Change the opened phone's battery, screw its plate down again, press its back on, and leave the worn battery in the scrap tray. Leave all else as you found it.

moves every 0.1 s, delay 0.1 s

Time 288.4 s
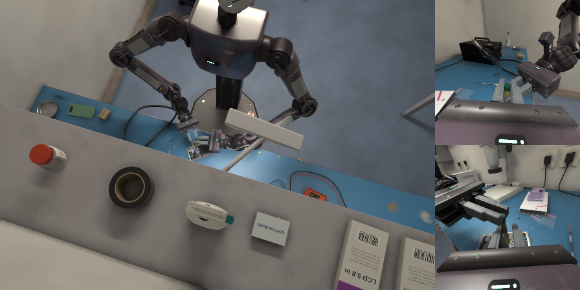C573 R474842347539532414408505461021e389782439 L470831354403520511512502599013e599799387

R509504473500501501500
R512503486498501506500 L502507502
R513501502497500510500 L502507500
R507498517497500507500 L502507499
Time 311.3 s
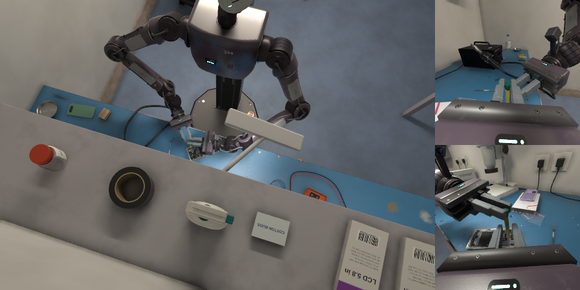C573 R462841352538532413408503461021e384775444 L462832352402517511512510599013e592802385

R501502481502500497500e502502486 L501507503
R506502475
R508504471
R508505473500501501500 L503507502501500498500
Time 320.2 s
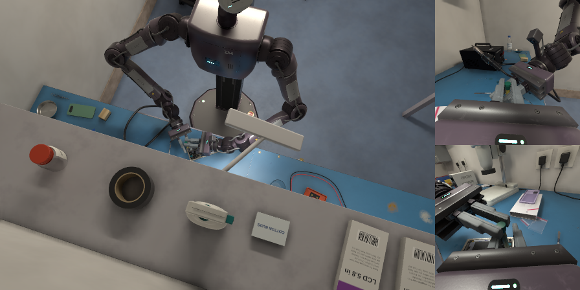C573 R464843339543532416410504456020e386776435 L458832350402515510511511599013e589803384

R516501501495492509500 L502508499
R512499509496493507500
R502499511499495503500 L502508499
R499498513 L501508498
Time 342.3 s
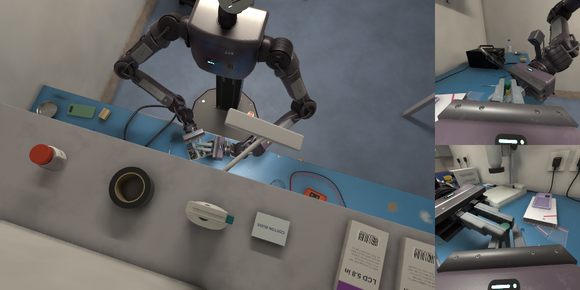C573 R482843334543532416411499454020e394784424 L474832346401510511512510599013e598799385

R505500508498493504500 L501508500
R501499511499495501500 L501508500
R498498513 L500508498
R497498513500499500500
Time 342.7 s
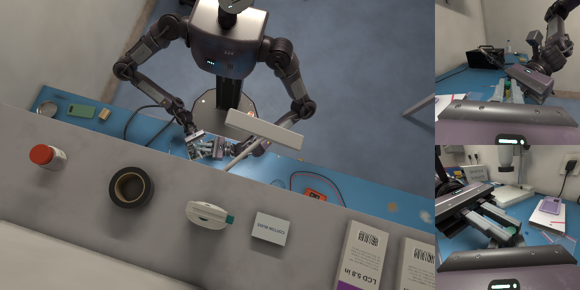C573 R482843336547532418414495449021e392782425 L474832346401510512513510599013e598799385

R497498513 L501508496
R497499513500501500500
R497499511500506500500 L501508495
R497499510500511499500
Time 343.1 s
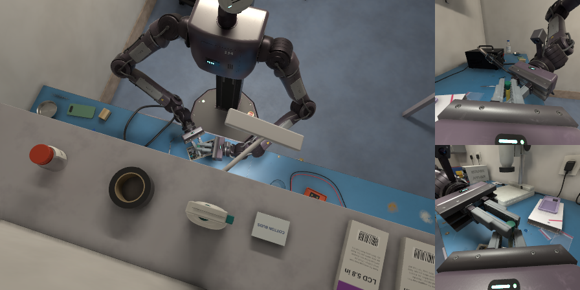C573 R480842340546532417414494450021e391782428 L474832346401510513513510599013e597799384

R498499509500514499500
R498499509500514500500
R498499509501505500500 L501508499
R497499510501496499500 L501507502
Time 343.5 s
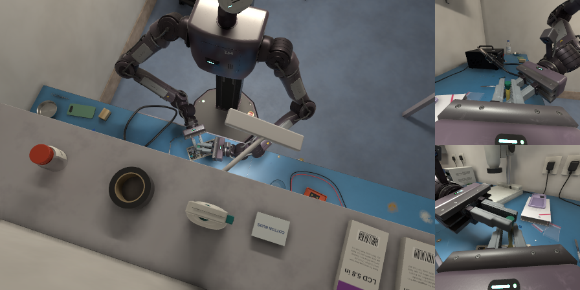C573 R478842341530532410406495466021e394787430 L474832345401509513514510599013e597799385

R491498518501495497500e486484510 L500505503
R485496525501498496500 L500503502
R489497518501500497500 L501502502
hold
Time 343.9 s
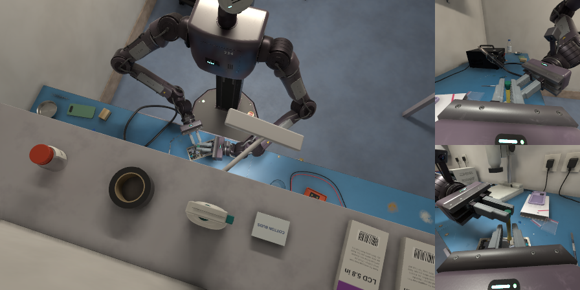C573 R473841350536533413408500461020e388781435 L473833346401511511512511599013e598799385

hold
hold
hold
hold
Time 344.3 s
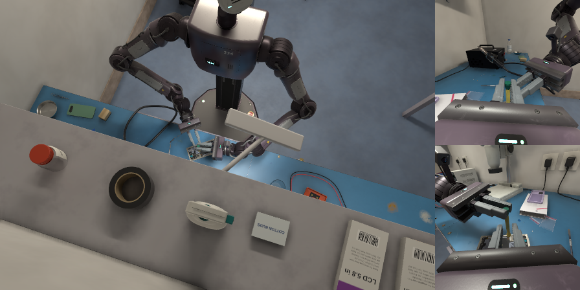C573 R474841350536533413408500462020e388781435 L474833346401511511512510599013e598799385

hold
hold
hold
hold
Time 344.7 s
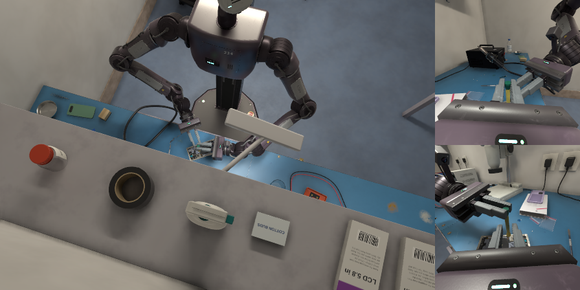C573 R474841350536533413408500462020e388781435 L474833346401511511512510599013e598798385

hold
hold
hold
hold
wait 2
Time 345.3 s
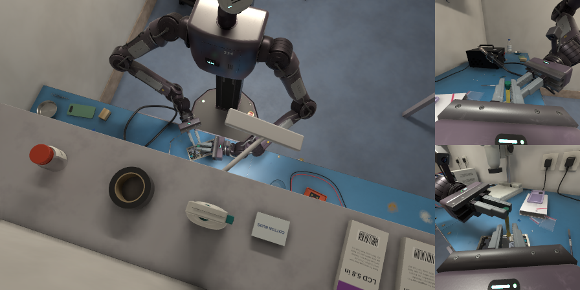C573 R474841350536533413408500462020e388781435 L474833346401511511512510599013e598798385

hold
hold
hold
hold
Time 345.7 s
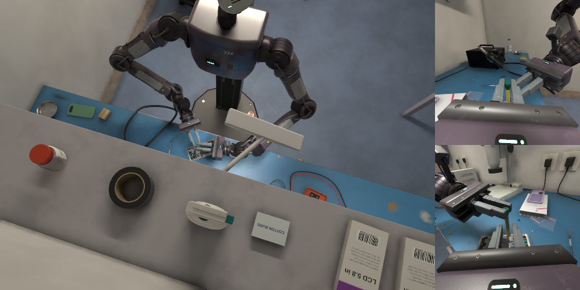C573 R474841350536533413408500462020e388781435 L474833346401511511512510599013e598798385

hold
hold
hold
hold
hold
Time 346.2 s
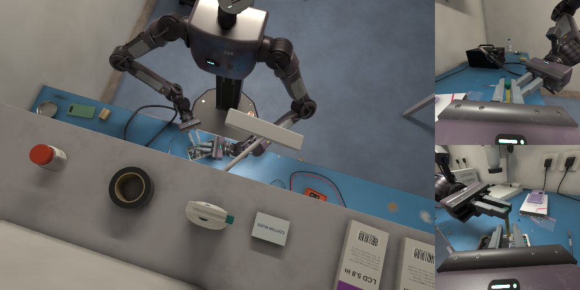C573 R474841350536533413408500462020e388781435 L474833346401511511512510599013e598798385

hold
hold
hold
hold
hold
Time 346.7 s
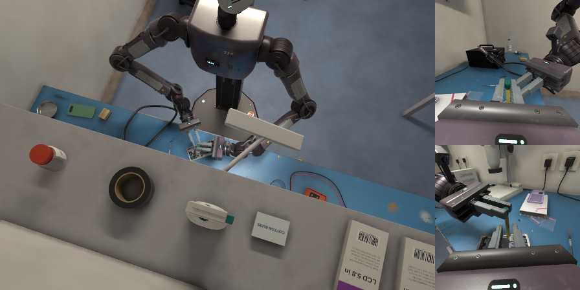C573 R474841350536533413408500462020e388781435 L474833346401511511512510599013e598798385

hold
hold
hold
R499496504 L501498501
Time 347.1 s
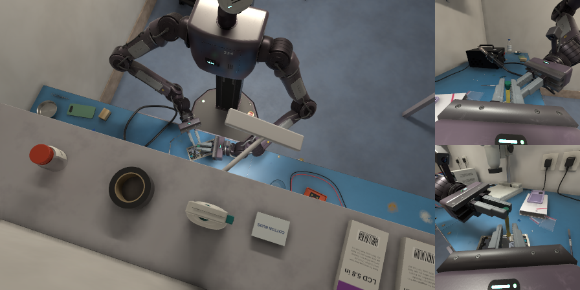C573 R474841350536533413408500462020e388781435 L474833346401511511512510599013e598798385

R497491508 L501493501
R495485514 L501484500498500500500
R493480519 L501479500496500499500
R489477521 L504482499490502498500
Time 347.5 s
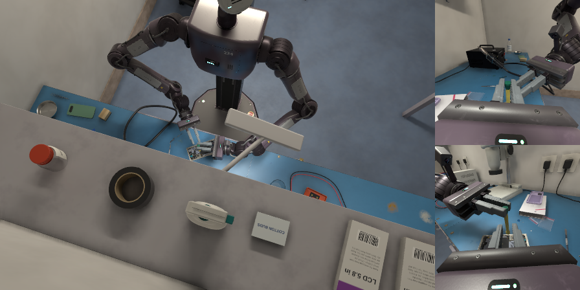C573 R472836354536533413408500462020e385776440 L474828346401512511512512599013e600797385

R483476520501501500540 L507487497483504496500
R472475517504504499540 L510494495474506494500
R461475514506507499540 L512500493467509492500
R451476512508509499540 L514503492465511491500
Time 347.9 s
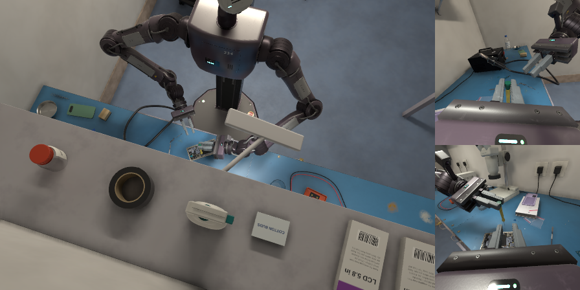C573 R459824362531537413406503467042e379761454 L478824343404526512524546585013e604790380

R444477511509511499540 L515504492465512491500
R441478511510512499540 L515504493465514491500
R440481511510512499500 L515503493466516491500
R438484511509513499500e520462545 L516504491467518491500
